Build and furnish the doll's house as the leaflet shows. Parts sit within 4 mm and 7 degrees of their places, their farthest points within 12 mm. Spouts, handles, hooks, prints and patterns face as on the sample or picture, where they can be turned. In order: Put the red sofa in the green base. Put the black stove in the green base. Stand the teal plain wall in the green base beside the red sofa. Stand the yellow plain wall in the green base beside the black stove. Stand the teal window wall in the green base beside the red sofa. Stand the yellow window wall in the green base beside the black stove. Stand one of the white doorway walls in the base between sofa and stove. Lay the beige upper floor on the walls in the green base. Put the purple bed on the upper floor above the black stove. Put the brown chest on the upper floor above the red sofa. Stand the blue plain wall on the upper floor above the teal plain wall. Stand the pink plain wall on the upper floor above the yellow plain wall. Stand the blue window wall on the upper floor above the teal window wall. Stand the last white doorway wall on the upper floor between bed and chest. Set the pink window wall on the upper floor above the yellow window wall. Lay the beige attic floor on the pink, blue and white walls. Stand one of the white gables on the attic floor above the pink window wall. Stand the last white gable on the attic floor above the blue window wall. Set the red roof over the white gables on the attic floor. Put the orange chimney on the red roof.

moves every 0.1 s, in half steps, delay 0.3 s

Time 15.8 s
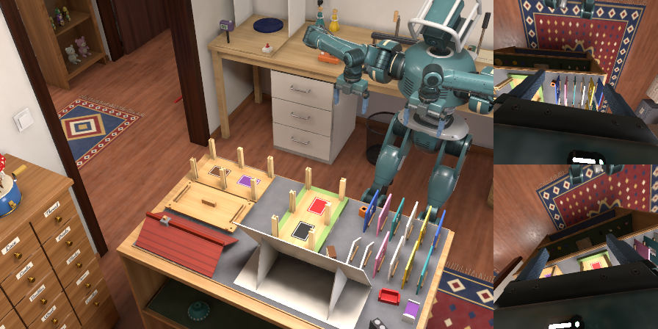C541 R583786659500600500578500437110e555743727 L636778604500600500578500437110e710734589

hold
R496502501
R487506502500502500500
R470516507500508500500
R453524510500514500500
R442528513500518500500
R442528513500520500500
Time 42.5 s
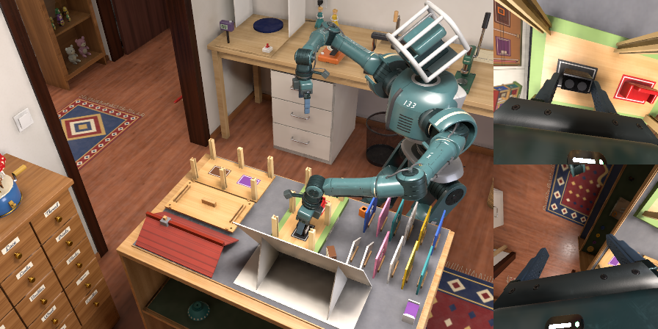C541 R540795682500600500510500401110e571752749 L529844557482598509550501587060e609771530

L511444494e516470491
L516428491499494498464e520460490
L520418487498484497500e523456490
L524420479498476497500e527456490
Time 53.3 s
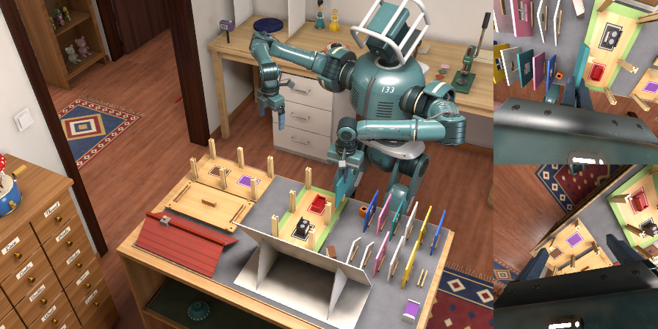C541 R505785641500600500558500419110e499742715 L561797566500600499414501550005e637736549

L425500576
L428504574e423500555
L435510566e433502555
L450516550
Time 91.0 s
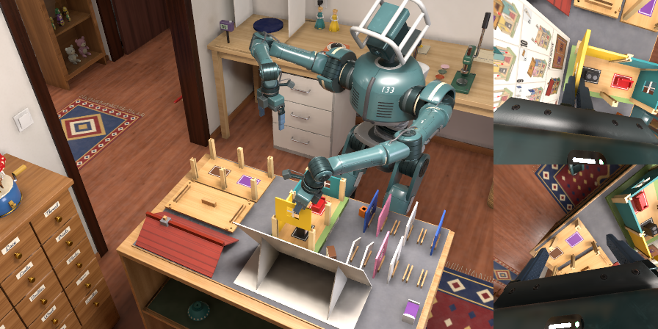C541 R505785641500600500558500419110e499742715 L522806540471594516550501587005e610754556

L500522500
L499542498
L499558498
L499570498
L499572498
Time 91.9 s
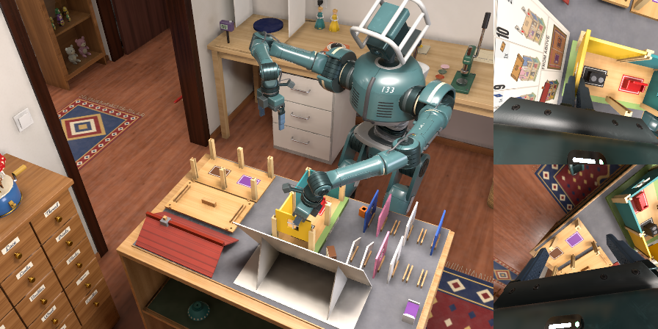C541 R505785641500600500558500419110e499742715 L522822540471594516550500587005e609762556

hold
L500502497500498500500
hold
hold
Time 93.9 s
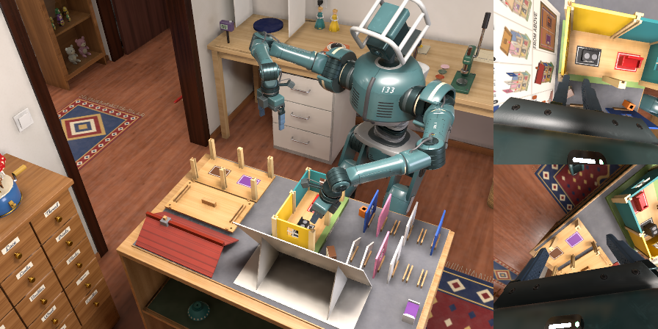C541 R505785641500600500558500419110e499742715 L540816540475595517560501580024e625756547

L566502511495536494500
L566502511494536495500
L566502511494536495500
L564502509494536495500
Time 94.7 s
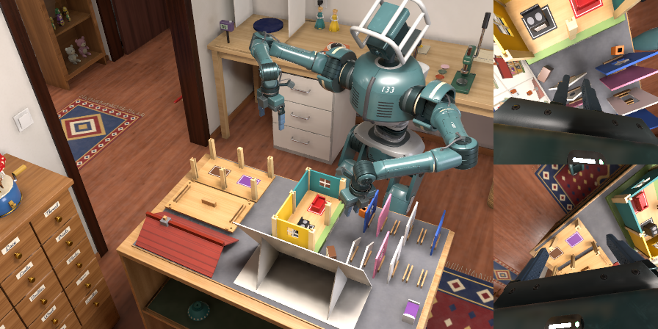C541 R505785641500600500558500419110e499742715 L570817545493598518593500537024e647753543

L564502509493536498500
L562502509492536499500e552494506
L562502509492536499500
L562500509493534500500
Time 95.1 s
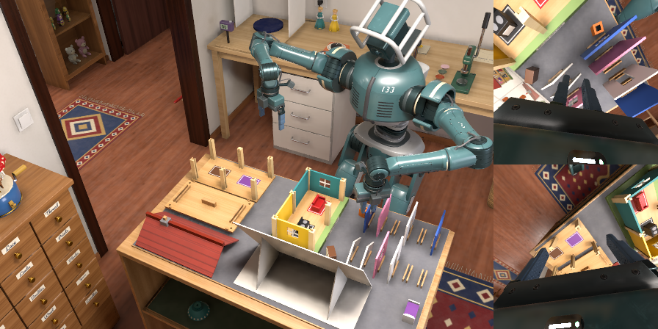C541 R505785641500600500558500419110e499742715 L584817547499599513599500510024e658753542

L563500508493534500500
L564502509493536500500
L566504511493536500500
L574508512494534502500
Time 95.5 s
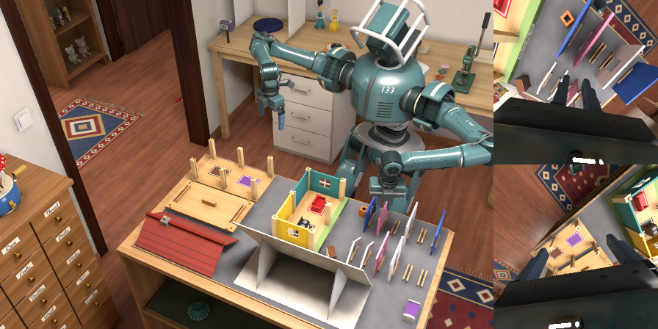C541 R505785641500600500558500419110e499742715 L598817549501600507599500483024e670753544

L581514512494532502500
L576524511494522502500
L557532510498512501500
L532532506
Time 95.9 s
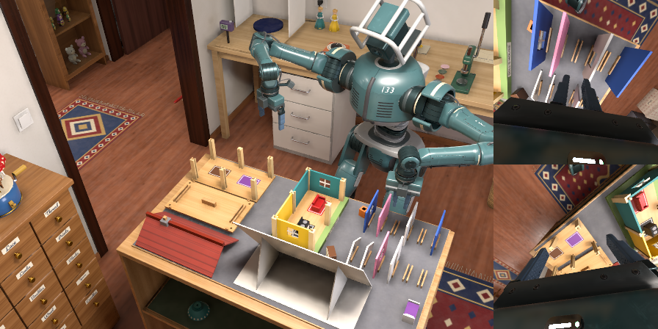C541 R505785641500600500558500419110e499742715 L613818552501600501591500458024e686757549

L511528502
L503516500
L500506500
hold
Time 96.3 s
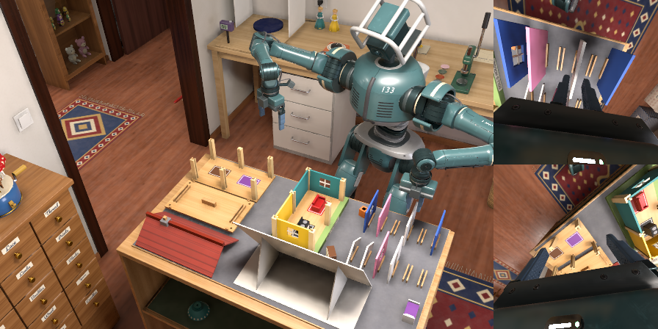C541 R505785641500600500558500419110e499742715 L624824553500600500587500450024e699763556

hold
L500512500
L500526500
L500542500
L500550500
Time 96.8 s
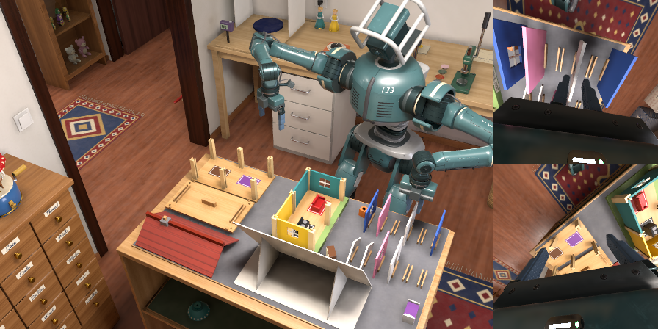C541 R505785641500600500558500419110e499742715 L624826553500600500587500451024e699763556

L499540498
L499526498
L500512500
hold
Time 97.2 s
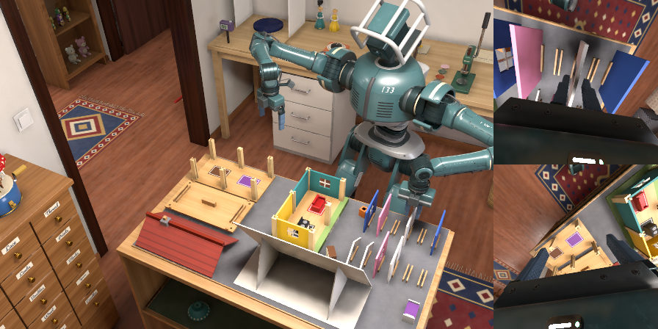C541 R505785641500600500558500419110e499742715 L624834554501600500587500451024e698764555

hold
L500500500500500500476
hold
hold
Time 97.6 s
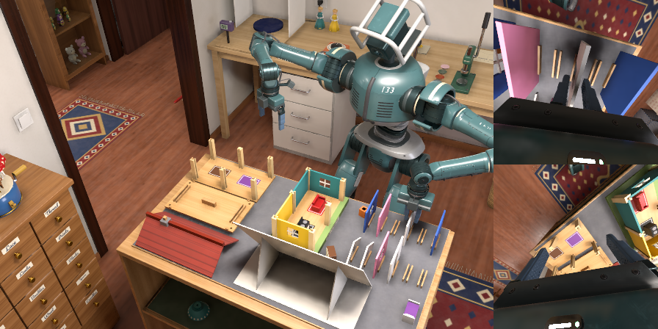C541 R505785641500600500558500419110e499742715 L624838553500600500587500450024e697765554

hold
hold
hold
L500498500
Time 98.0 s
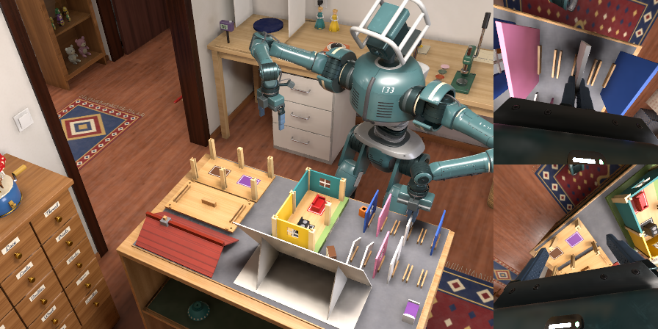C541 R505785641500600500558500419110e499742715 L624838553500600500587500450006e697765554

L500488500
L500474500
L498456501
L495440504500496500500
L484422505500488500500e489480496
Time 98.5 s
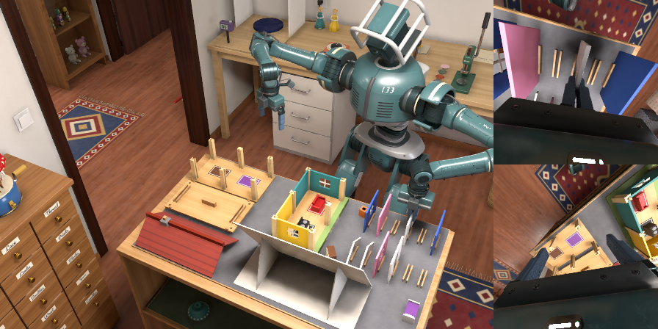C541 R505785641500600500558500419110e499742715 L624836553500600500587500450005e697765555

L473412507500480500500e473466487
L460424510500472500500e462468479
L451440511500466500500e449466475
L445458513502464499500e443468473
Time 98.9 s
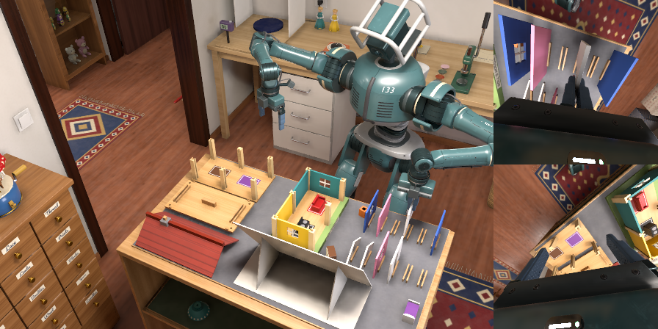C541 R505785641500600500558500419110e499742715 L621821554500600500590500456005e697762555

L442468513500464500500e438468477
L439478515500464500500
L436482515500464500500
L436486515500464500500
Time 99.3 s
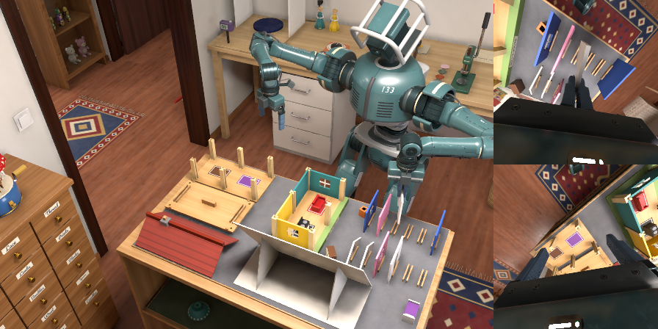C541 R505785641500600500558500419110e499742715 L610809557500600500598500480005e687755550

L436488515500464503500
L436488515500464503500
L435488513500464500500
L435490513500464500500
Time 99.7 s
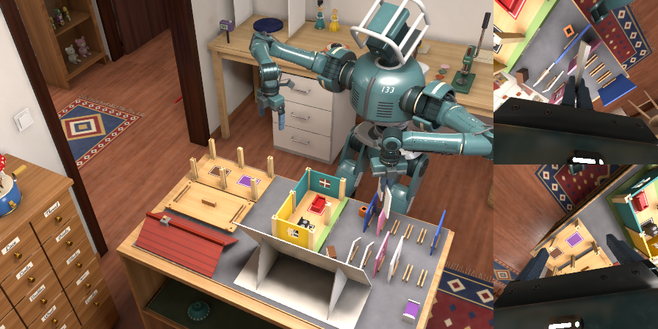C541 R505785641500600500558500419110e499742715 L597806560501600500600499507005e672748545

L434490515500464500500e434476505
L435488513498464501500
L436486515498466501500
L436488515501466502500
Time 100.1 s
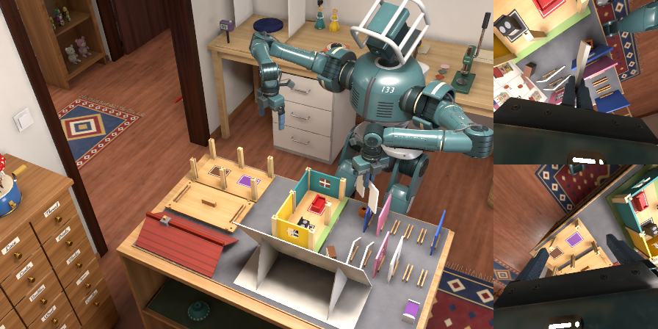C541 R505785641500600500558500419110e499742715 L582803563500600500594500534005e657744544

L435488513501464502500
L435488513498464501500
L435488513498464501500
L429490515500464500500
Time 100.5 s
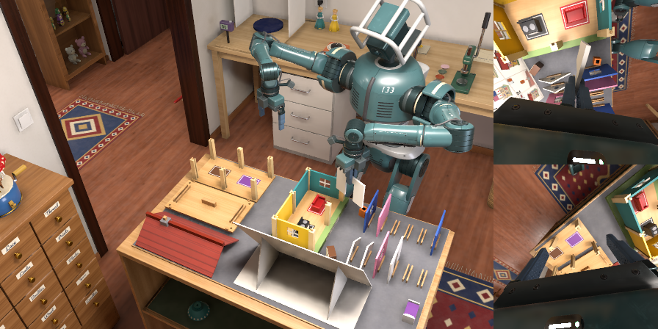C541 R505785641500600500558500419110e499742715 L568801566500600500581500558005e643740546

L425490516500466500500
L420494517500472500500
L420498517500478503500e430496540
L438508514500486503500e444504532
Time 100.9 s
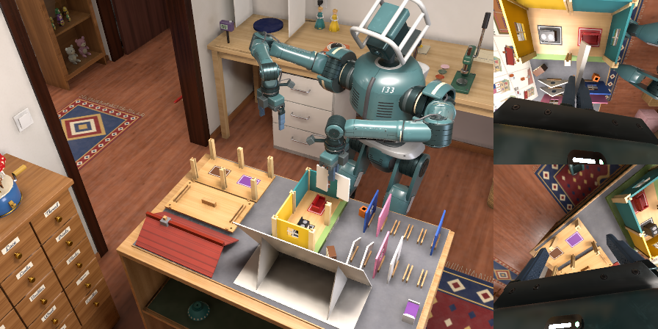C541 R505785641500600500558500419110e499742715 L553798569501600500562500578005e628738551

L459518508e463510520
L480524503500498500500e479514508
L493520500
L500514500
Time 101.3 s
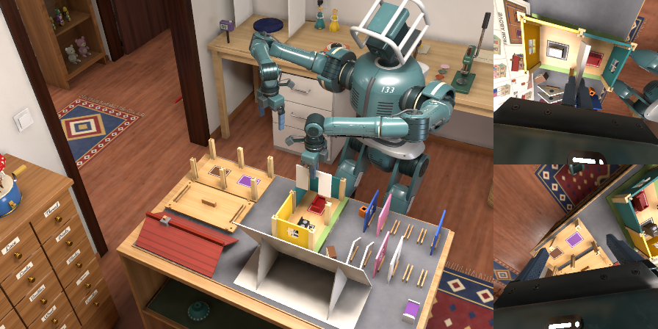C541 R505785641500600500558500419110e499742715 L538799573500600499550500586005e613738559

hold
L500500500
hold
hold
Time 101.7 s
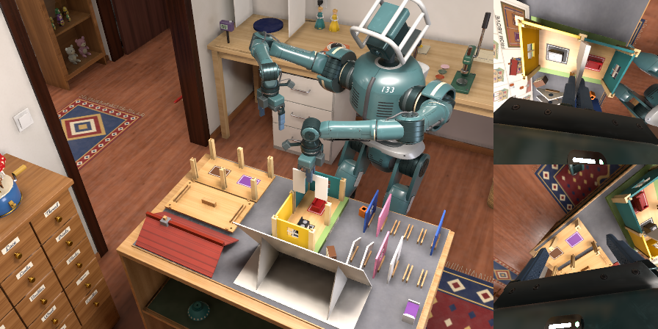C541 R505785641500600500558500419110e499742715 L536803573500600499550501587005e610741560

L500502500
L502504499
L502506499
L500508500500502500500
L500510500
L500510500
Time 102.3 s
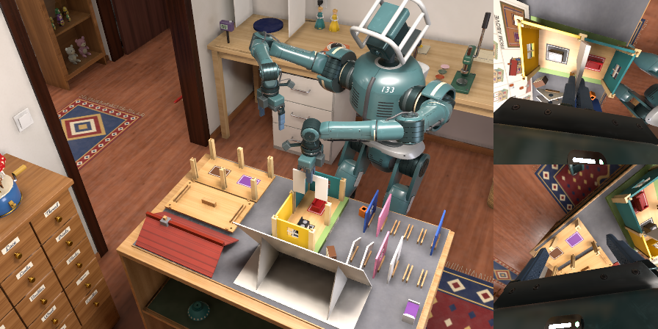C541 R505785641500600500558500419110e499742715 L536803573500600499550501587005e610741560

L500510500
L500510500
L500508500
L500506500
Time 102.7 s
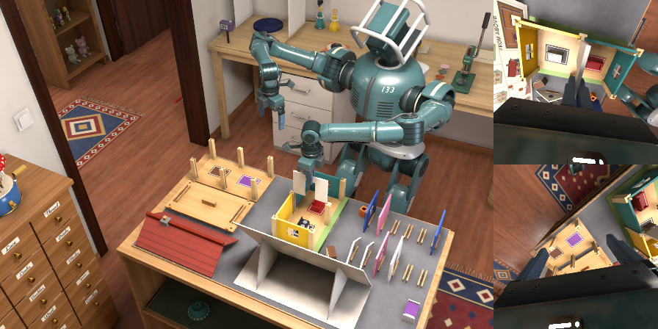C541 R505785641500600500558500419110e499742715 L536805573500600499551501586005e610742559

hold
hold
hold
L500508500
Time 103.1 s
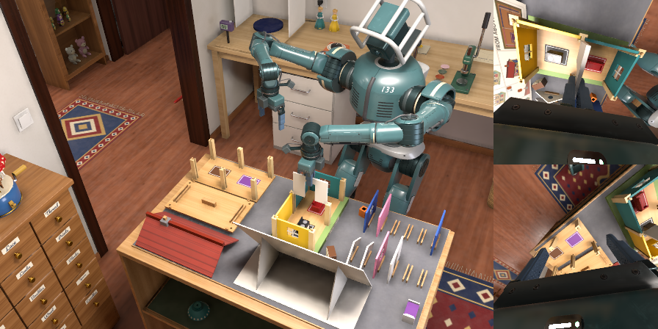C541 R505785641500600500558500419110e499742715 L536807573500600499551501586005e610743559

L500522500
L502542499
L500558500
L499570498
L499572498
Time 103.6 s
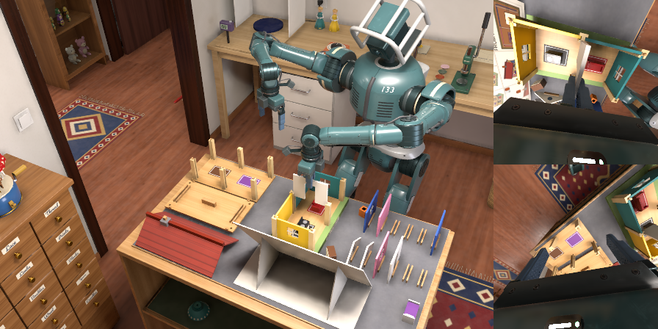C541 R505785641500600500558500419110e499742715 L536811573500600499551501586005e610744559

L499564498
L499552498
L500534497
L500520497
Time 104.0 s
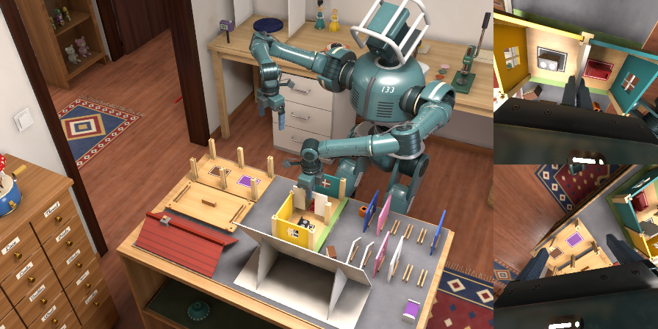C541 R505785641500600500558500419110e499742715 L536825573500600499551500586005e608751558

hold
L499502498
hold
hold
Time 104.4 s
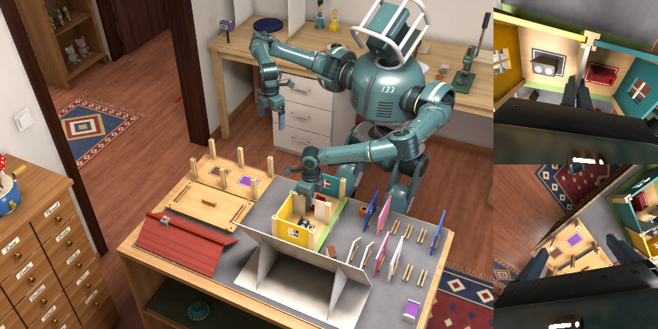C541 R505785641500600500558500419110e499742715 L536832573500600499551500586005e607755558

R490508503500502500460 L499500498500500500519
R480516507500504500460 L499498498
R470526513500514500460 L500488500
R460532517500524500460 L501470502
R460530517500532500460 L501444502
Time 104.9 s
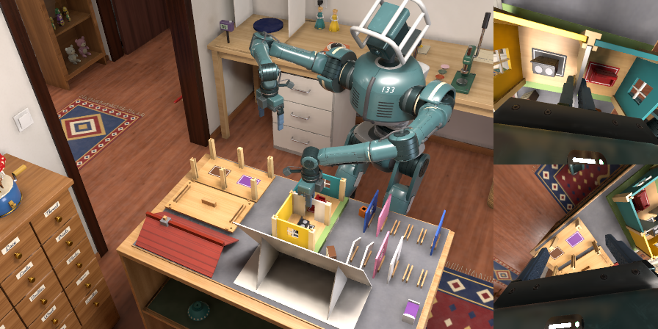C541 R504786642500600500557500418102e499742715 L536832573500600499551501586015e607756558

R465528513500534500460 L506424501500498500500
R468526511500536500465 L526424495500492500500e533450491
R470524513500536500500 L550440487500486500500
R470524513500534500500 L573468478500476500500
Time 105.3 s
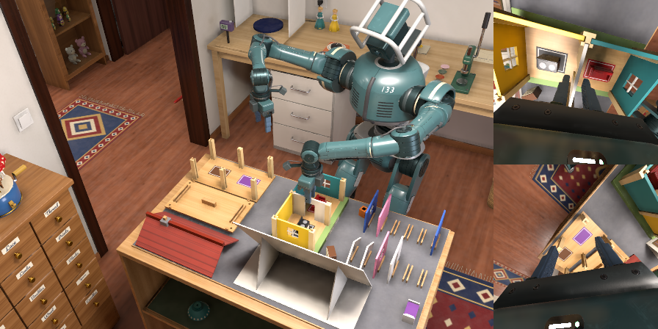C541 R496793645500600500541500409066e499746719 L536823573500600499550501586024e608752558

R468526511500536500500 L587492473500468500500
R467526512501536502500 L593510471500464500500
R468526514501534502500 L594520472502464499500
R470524513498536501500e503504510 L594524472502462499500
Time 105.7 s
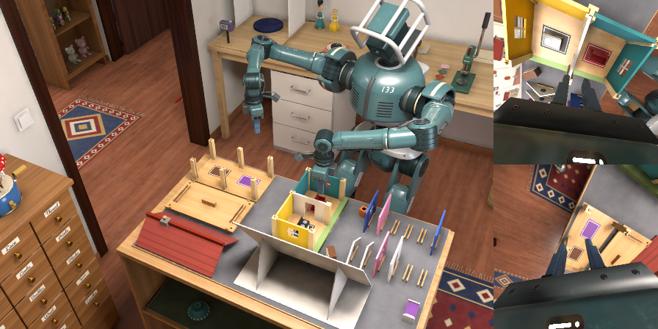C541 R489798648501600500515500401036e499749721 L549813569499600499538501593024e619743553

R470524513498536501500 L591526472500462500500
R470526513500536500500 L591524472499464498500e588502487
R470528513500534500500 L592524474500464497500e588506492
R470530513500534500500 L594524472502466499500e594516495
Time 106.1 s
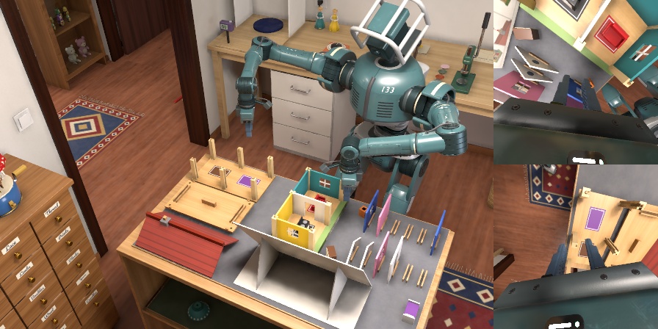C541 R482804650500600500487500401036e499751723 L569817563499600499510501599024e638743546

R471534511500534500500 L597526473500472500500e600522500
R474542512500528500500 L599528472500482500500e602524509
R480546510500520500500 L599526472500492500500e609542516
R489540506 L592524474e601554522
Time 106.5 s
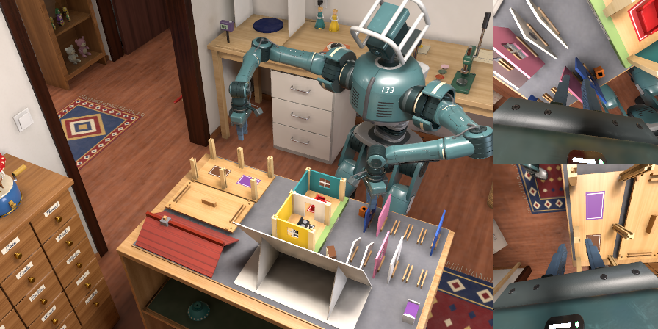C541 R475810653500600500462500408036e499753724 L590822557500600499484501599024e659745544

R497530502501502502500 L584522475
R500516500 L561518482
L537510490
L516504495
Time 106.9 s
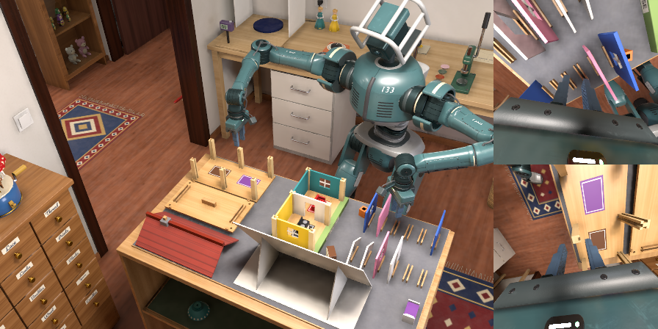C541 R472819655500600500451500413036e499755724 L611828551499600499478500598024e682754548

hold
L499500498
hold
L500500500
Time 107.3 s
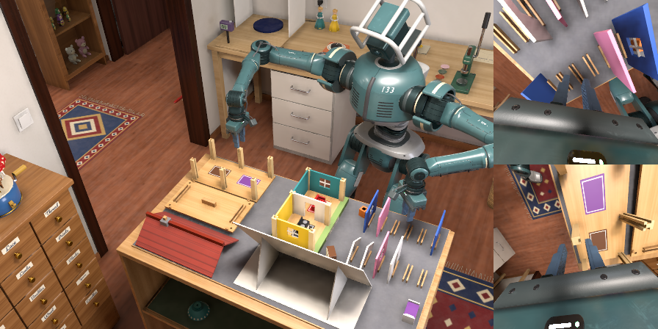C541 R472821655500600500450500413036e499756724 L618830549499600499479501598024e692758552

hold
R498506501
R497518500
R497536500
R500552500
